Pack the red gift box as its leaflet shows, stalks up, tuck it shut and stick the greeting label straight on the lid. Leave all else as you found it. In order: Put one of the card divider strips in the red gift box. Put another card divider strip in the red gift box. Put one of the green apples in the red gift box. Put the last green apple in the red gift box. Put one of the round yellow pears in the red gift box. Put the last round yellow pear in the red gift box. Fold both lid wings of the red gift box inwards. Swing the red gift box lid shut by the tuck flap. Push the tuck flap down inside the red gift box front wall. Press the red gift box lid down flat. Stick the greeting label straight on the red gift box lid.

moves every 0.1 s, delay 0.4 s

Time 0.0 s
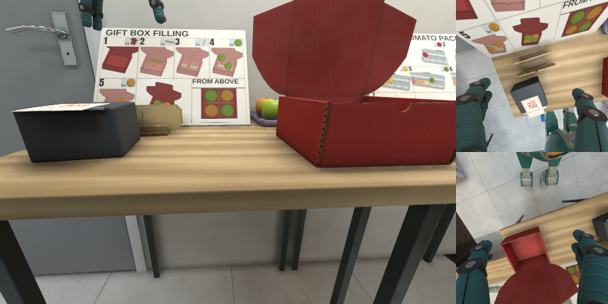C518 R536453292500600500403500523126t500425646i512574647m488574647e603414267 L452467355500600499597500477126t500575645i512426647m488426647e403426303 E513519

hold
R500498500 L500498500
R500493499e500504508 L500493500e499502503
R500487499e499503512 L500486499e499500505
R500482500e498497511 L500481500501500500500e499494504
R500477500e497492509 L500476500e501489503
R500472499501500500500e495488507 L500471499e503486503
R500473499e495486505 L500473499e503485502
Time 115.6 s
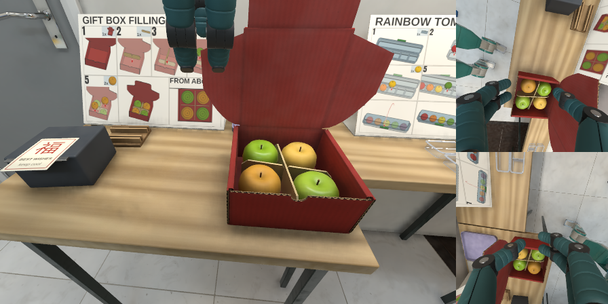C536 R580505304499600510507510401020t500481646i512518647m488518647e620454236 L496502300494599514492485599067t500543645i512459647m488459646e430451315 E520537

B483478533
B488485524
B494492514
hold
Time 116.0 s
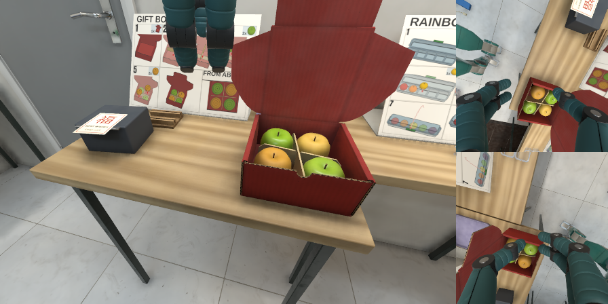C536 R580505304499600510507510401020t500481646i512518647m488518647e620454236 L496502300494599514492485599067t500543645i512459647m488459646e429451315 E520537

hold
hold
hold
hold
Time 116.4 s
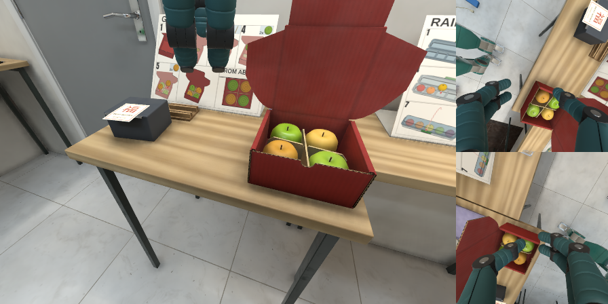C536 R580505304499600510507510401020t500481646i512518647m488518647e620454236 L496502300494599515492485599067t500543645i512459647m488459646e429451315 E520537

R497497506500502500500t500499500i500501500m500501500 L504499513500503500500t500492500i500507500m500508500
R494494513500505499500 L509498528500506500500t500488500i500512500m500512500
R492491518500507499500 L512497539500507500500t500488500i500512500m500512500
R492490520501509499500 L514496544500508500500t500488500i500512500m500512500
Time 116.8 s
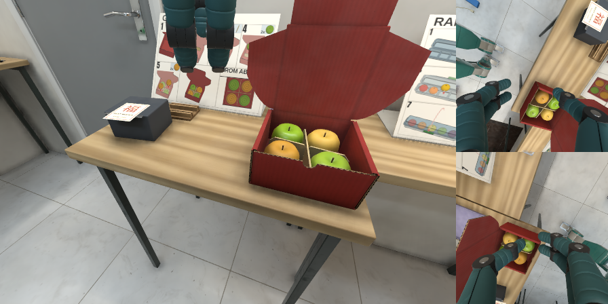C536 R580505304499600510507510401020t500481646i512518647m488518647e620454236 L496502300494599514492485599067t500543645i512459647m488459646e430451315 E520537

R494491523501510499500 L516496547500509500500t500488500i500513500m500512500
R496492525501510498500 L516496547500510500500t500498499i500503499m500502499
R499495526501509498500 L515496547501510500500t500491498i500508498m500507499
R502497527501509499500 L516496546501509499500t500498500i500501500m500501500
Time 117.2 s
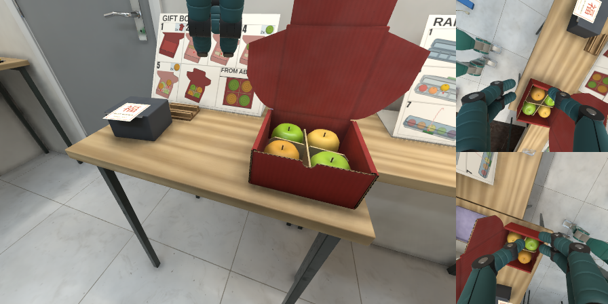C536 R578503309501600510501510400021t500480646i512519647m488519647e617453240 L500502310494599514499486599048t500533645i512468647m488468647e430452315 E520537

R505499528501510499500 L517497546501509499500t500492499i500507499m500506499
R506500527501510499500 L519497546501510500500t500500501i500501501m500501501
R506501525501509499500 L520498545501510500500t500497499i500503499m500503499
R506500523501508498500 L520499542501509500500t500490497i500508498m500508498
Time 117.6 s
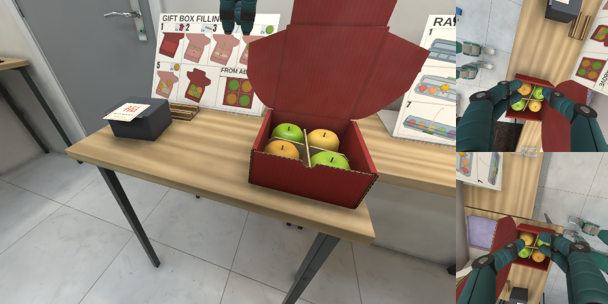C536 R576499319504599511487511401022t500480646i512519647m488519647e610451249 L506500330496599514513487598031t500525645i512477646m488476646e435452315 E520537

R504499518501506498500 L517500535501507500500t500498500i500502500m500501500
R503500513501505499500 L513499526501505500500t500494499i500505499m500505499
R502501508 L508499515501503499500t500506503i500496502m500497502
R500500504 L504499507
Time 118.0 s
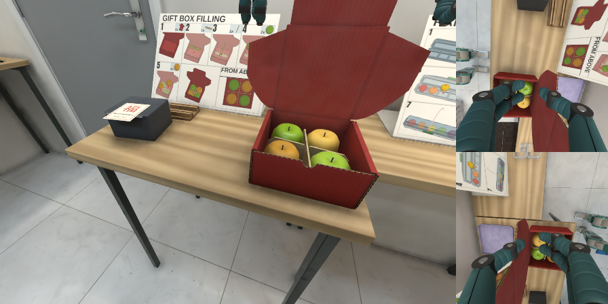C536 R579499331507599510473512404022t500480646i512519647m488519647e602452256 L514499349498599513526488596022t500520645i512481646m488480646e446452315 E520537

L502500502501501500500i500496501
hold
R501500500 Lm500499500
R501500500500501500500
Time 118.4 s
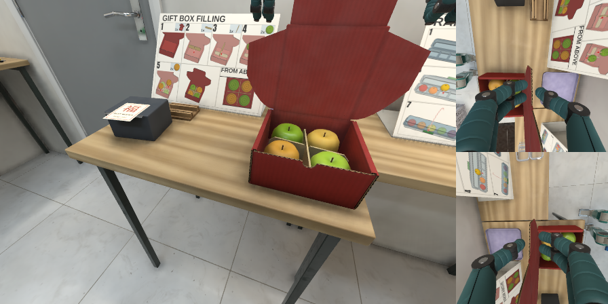C536 R580499337509599510466513407022t500480646i512519647m488519647e596451260 L519499361500599513534488593012t500514644i512485645m488484645e457452314 E520537

hold
hold
R501510503498500501500t500501500i500499500m500499500 L497511500497499501500i500501500m500501500
R503521505497500501500 L496522500494499502500
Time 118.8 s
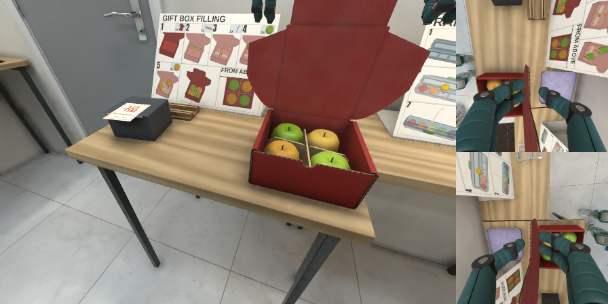C536 R580499337509599511467513407022t500480646i512519647m488519647e596451260 L520499361500599514535487593021t500519646i512481646m488482647e458452314 E520537

R503527504497500501500 L497527499495500502500
R501525501e501509501 L499525498
R500524498 L499524498
R499522498 L499522498
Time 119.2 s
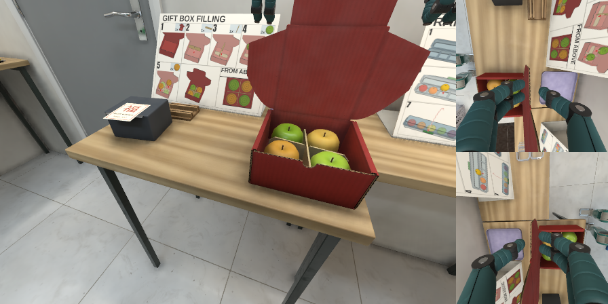C536 R581500337509599510466512407021t500480646i512519647m488519647e595452261 L519500361499599513534488593021t500519646i512481646m488481647e458453314 E520537

R500513499 L500513499
R500505500 L500505499
hold
L500500500499500500500
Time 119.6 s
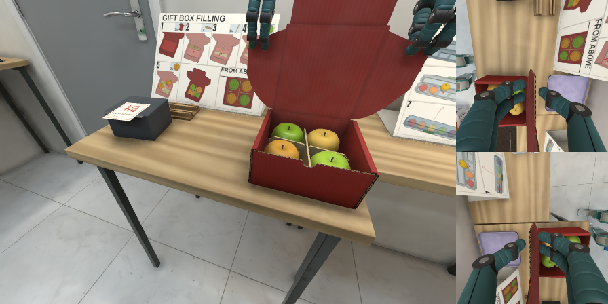C536 R581511338508599507466509407020t500481646i512518647m488518647e595457262 L518512360497600508534493594020t500519646i512482646m488482647e458458314 E520537

hold
hold
hold
hold
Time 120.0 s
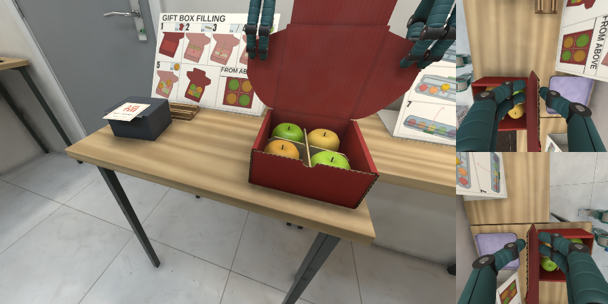C536 R581515338508599507466509407020t500481646i512518647m488518647e595459261 L518515360497600508534493594020t500519646i512482646m488482647e457460314 E520537

hold
L499500501
hold
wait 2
Rt500505500i500495500m500495500 Lt500494500i500505500m500505500
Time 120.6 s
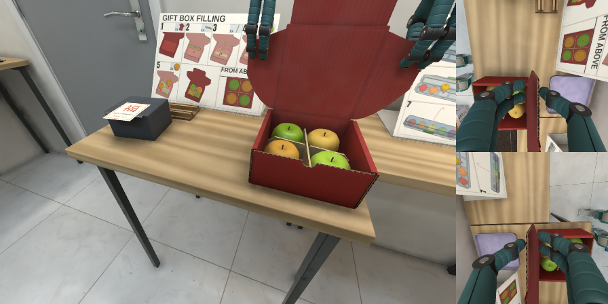C536 R581515338508599507466509407020t500481646i512518647m488518647e595459262 L518515360497600507534494594020t500519646i512482646m488482647e458460314 E520537

hold
Rt500505500i500495500m500495500 Lt500494500m500505500
Rt500505500i500495500m500495500 Lt500494500i500505500m500505500
Rt500505500i500495500m500495500 Lt500494500i500505500m500505500
Rt500505500i500495500m500495500 Lt500494499i500505500m500505500
Rt500505500i500495500m500495500 Lt500494499i500505500m500505500
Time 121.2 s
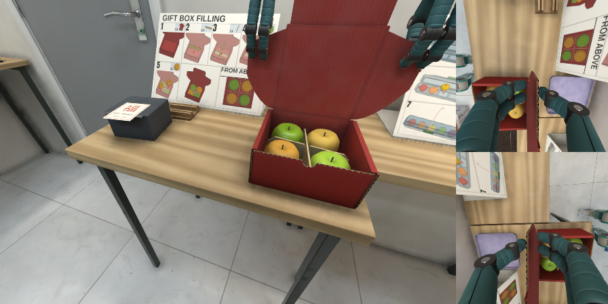C536 R581515338508599507466509407016t500483646i512516647m488516647e595459261 L518515360497600507534494594016t500517646i512484647m488484647e458460314 E520537

Rt500505500i500495500m500494500 Lt500499500i500505500m500505500
R499500499499504500500t500503499i500498499m500497499 L500500498500496501500t500497499i500502499m500502499
R498500497497511499500t500507496i500495497m500494497 L500500495499489503500t500492496i500505497m500505497
R497500495495516499500t500512493i500492495m500491495 L499500493498483504500t500486493i500507496m500508495
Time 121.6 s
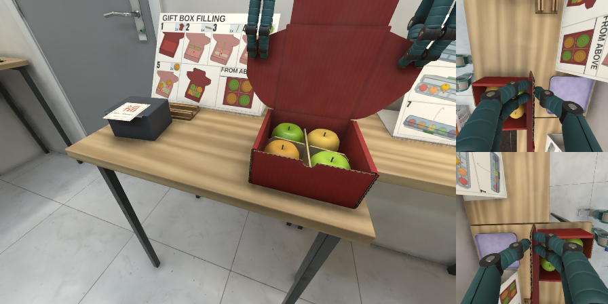C536 R581515338508599507466509407003t500490646i512510647m488510647e595459261 L518515360497600508534494594002t500509646i512490647m488490647e458460314 E520537

R496500494495518499500t500513493i500492496m500490495 L499499493497482503500t500486493i500508496m500509495
R495499494496518500500t500513494i500492497m500488495 L500498493497482503500m500510496
R494499494496518500500 L501498492497482503500
R494499495495518500500 L502498491496482503500m500511496
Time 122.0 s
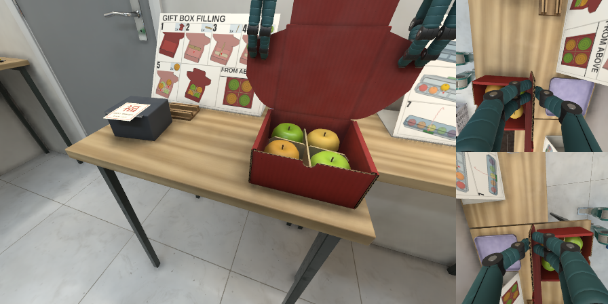C536 R581515337509600505459508409000t500491646i512508647m488509647e594459262 L518515359495600507527495596000t500509646i512492647m488492647e459460314 E520537

R493499495495518501500 L502499491496482502500
R493500496496518502500 L503499492496482502500
R492500496496518502500 L504499492496482501500
R492500496496518502500 L504499491496482501500
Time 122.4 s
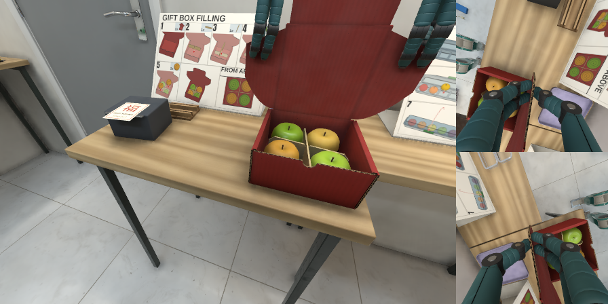C536 R579515334509599495436502423000t500492645i512506646m488509647e591459264 L517515356489599500501500600000t500508645i512493646m488491647e463460313 E520537

R492500496496518502500 L504499492496482501500
R493500497496518504500 L504499492495482500500
R493500497495518506500 L504499493494482498500
R493500497496517507500 L504499493493482497500
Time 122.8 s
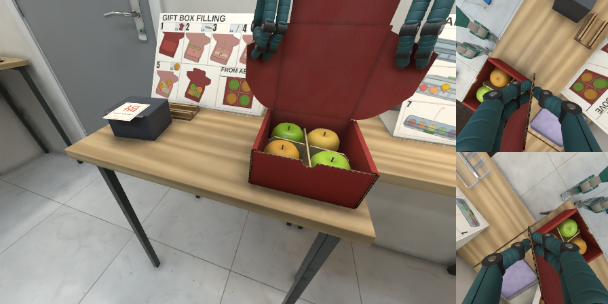C536 R578515332506599488420498440000t500492645i512505646m488509647e587459266 L517515353486599492477505597000t500508645i512493646m488492646e467460312 E520537

R493500497498517507500e503501498 L504500493494483496500
R494500497499517507500e510501495 L504499493495483495500
R495500497499517508500 L503499492495483494500
R494502497500517508500 L502502492495483493500
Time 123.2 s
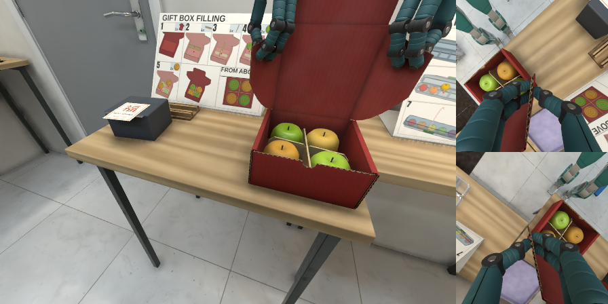C536 R574514331496598481406490467000t500492645i512506646m488508647e584460268 L518515350490598481449511585000t500508645i512493646m488493646e469461311 E520537

R494500497501517508500 L503500493496483492500
R494500498501517508500 L503500493496483492500
R495501498502517509500 L504500494496483492500
R495501498503517509500 L503501494497484492500
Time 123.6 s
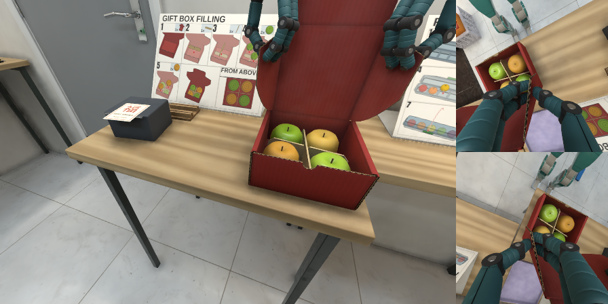C536 R572515329481596482403479491000t500492645i512506646m488508647e588462266 L520515347502596473430521569000t500508645i512492646m488493646e464463313 E520537

R495501498503517509500 L503501493497484491500
R494502498504516509500 L503501492498484490500i500510496m500508496
R494502497506516508500 L503502492499485489500
R495503494508515508500e528511472 L502503491501486488500
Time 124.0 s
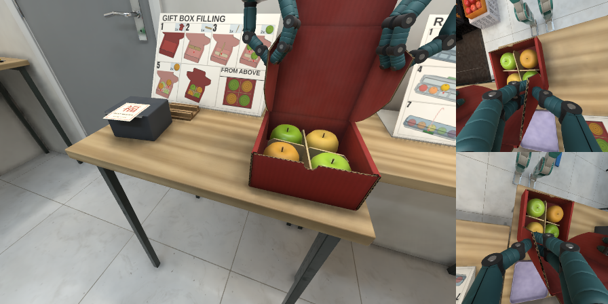C536 R569515329466594490406468515000t500492645i512507646m488508647e597466260 L522515345520593471418532548000t500508645i512491646m488493646e452467315 E520537

R495505492511512507500m500487493 L500505488504488487500
R494507488515508505500 L498507485508492487500i500512495m500509496
R494510485517504503500 L496509483511497487500
R495512484518501502500 L495511483513500487500
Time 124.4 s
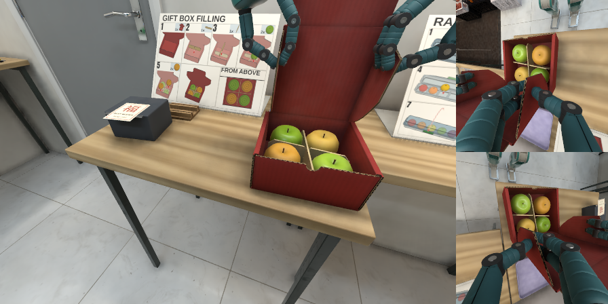C536 R566516328455589506417456534000t500493645i512507647m488509648e607471252 L523516342539589476415544527000t500507645i512490647m488493646e439473315 E520537

R496513485519500502500t500510495i500490495m500485493 L494513483513501486500
R497514486519498501500 L494514484513502487500t500489495i500514494m500511495
R497515487519497501500 L494514485514503487500
R498516488519497500500 L495515486515504488500
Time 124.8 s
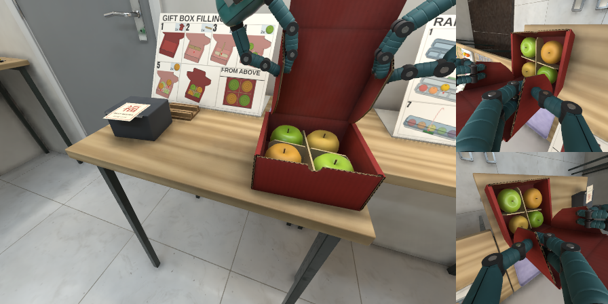C536 R563518324451582529425443534000t500493645i512508647m488510648e618476237 L523518337556582492421557522000t500507645i512490647m488492647e422479312 E520537

R498518488519498498500 L495517486515504490500
R498519489518498495500t500509497i500487495m500485493 L495518487516504491500
R498520490518498494500 L495520487517503491500t500490496
R498522491518499493500 L496521488517503492500
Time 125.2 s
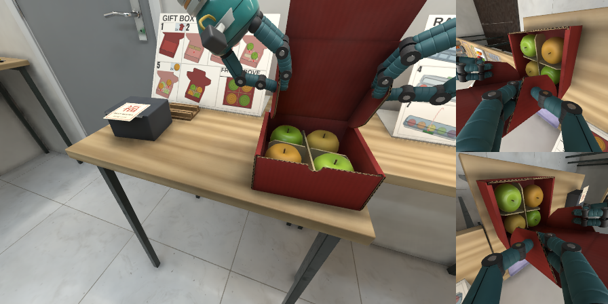C536 R561523318449573547425436518000t500494644i512509647m488510648e624483223 L521523332569572505431564534000t500507644i512489648m488490647e408486306 E520537

R498523492518499493500 L497521489517503493500
R498523494518499493500 L498522491517503493500
R499524495517500492500 L498522493517502492500e494541464
R499519497513500494500 L498518495514502494500e496534468
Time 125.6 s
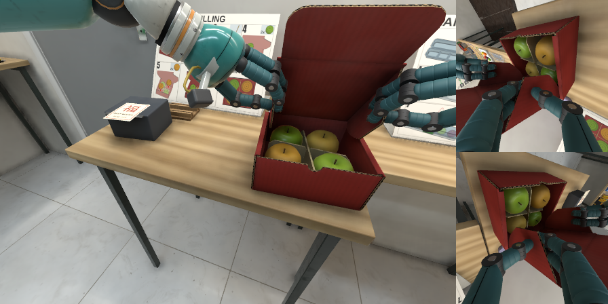C536 R559530313451560563422438498000t500494644i512510647m488510648e626489211 L518530327577561518440561552002t500507644i512489648m488488648e400495298 E520537

R500511500507500497500 L499510497
hold
hold
R500500500t500508497i500486493m500484492
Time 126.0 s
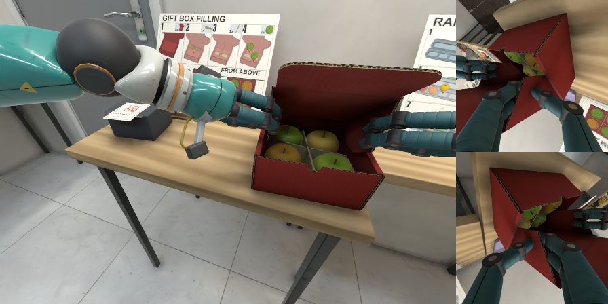C536 R558539309456546577415451480000t500494644i512510648m488510647e623503201 L517539323582547533445548569002t500508645i512489648m488487648e397511286 E520537

hold
hold
hold
R500500500
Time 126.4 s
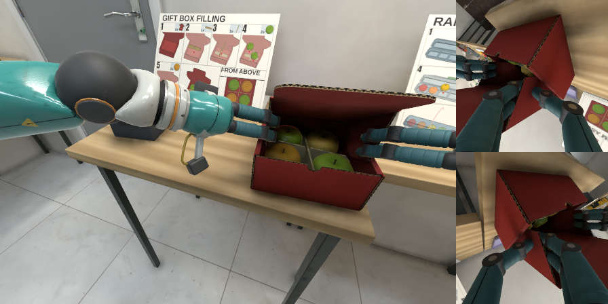C536 R558541308457542580414455477000t500494644i512510648m488510647e621507198 L517542323583544536446544572002t500508645i512490648m488488648e397516281 E520537

L500502499500502499500
Lt500490497i500514493m500515494
hold
Rt500507497m500485493 Li500513493
Rt500503499i500493497m500493497 Lt500495499i500507497m500507498
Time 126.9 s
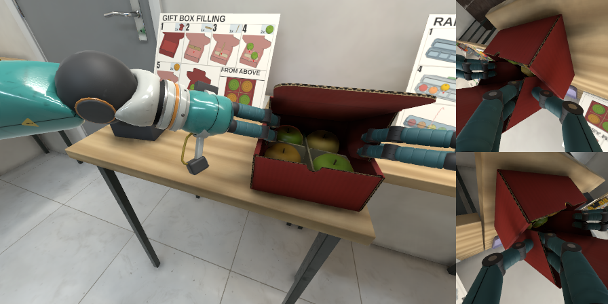C536 R558541308457543580414455478000t500494644i512510647m488510647e621507198 L517541323583543536446544572002t500508645i512490648m488488648e397516281 E520537

Rt500499500i500501500m500501500 Lt500500499i500499500m500500501
Rt500499500i500502500m500502500 Lt500502500i500498500m500499500
Rt500497500i500503500m500503500 L500502500t500503500i500497500m500498500
Rt500496500i500503499m500503499 Lt500504500i500497499m500497499
Rt500490501i500508499m500508499 Lt500509500i500491499m500492499
Rt500487501m500507499 Lt500511500i500493499m500493498
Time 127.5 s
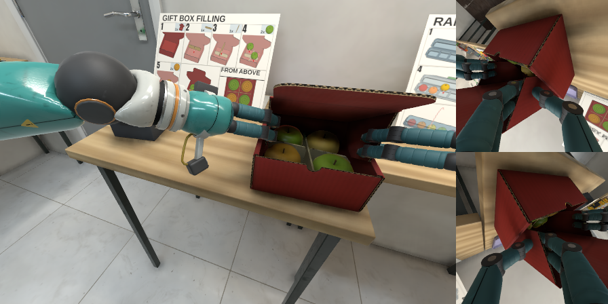C536 R558541308457543580414455478001t500493644i512511648m488511648e621507198 L517541323583543536446544572004t500509645i512489648m488487648e397516281 E520537

Rt500487501i500505500m500505500 Lt500511500m500496499
Rt500490501 Lt500508501i500499500m500500499
Rt500497500 Lt500501501m500501500
R499498498499500500500t500502500 L499497497499500500500t500497500
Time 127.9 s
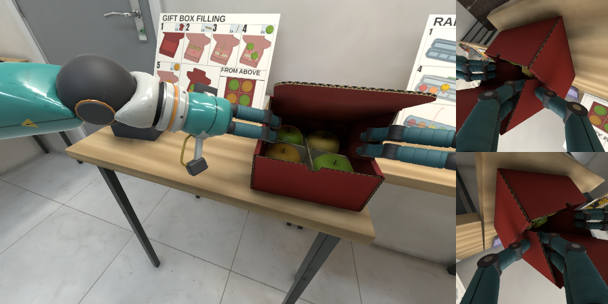C536 R558541308457542580414455478013t500486645i512516647m488516647e621507198 L517542322584543534448545572015t500515645i512483647m488482647e396515281 E520537

R498494496498500500500t500504500 L497492493498500501500t500496500m500501500e498503495
R497489490497500501500 L495487487497500501500e496508488
R494485482 L493484481t500499500e495509485
R503483478 L484482485499500500500e485497488
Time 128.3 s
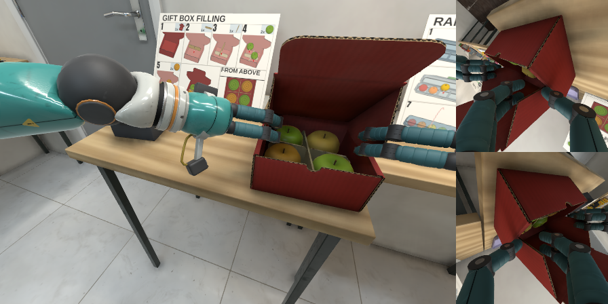C536 R558541308457542580414455478026t500476645i512519647m488520647e621507198 L517542322584543534448545572026t500523646i512481647m488480646e396515282 E520537

R517482477499500500500m500499500 L471482494499500500500
R525482481497500502500 L468483499500501503500
R523482486495500505500 L474486498501503507500
R516485493493501508500 L484489497503505510500
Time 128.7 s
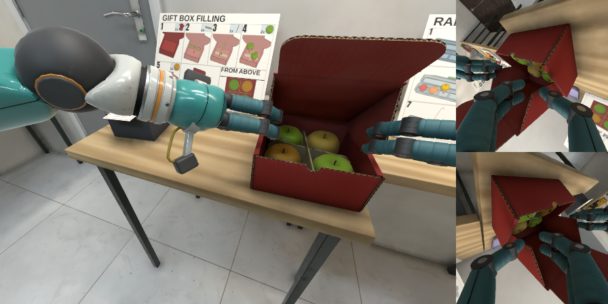C536 R556537303457544578414453479023t500479646i512519647m488520647e622505195 L515537317583545533447547571022t500520645i512481647m488481646e395517277 E520537

R508489498490501511500 L493493496504506514500
R502492500488501513500 L499495495504507516500e507477525
R501492501487502513500 L501495494505507516500e512479526
R501492502487502513500 L502496493505507516500e515484525
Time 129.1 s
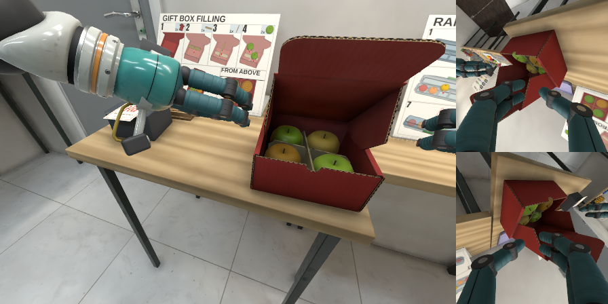C536 R566528295455547576416448482022t500480646i512519647m488519647e629489188 L502529315581550531446542573022t500520645i512481647m488481646e384507277 E520537

R500491502488502513500 L503496492505507517500e519487525
R499491502488501514500 L503496491505507517500e523488525
R498491501487501514500 L503496491504507517500
R498492501487501514500 L503497491504507517500
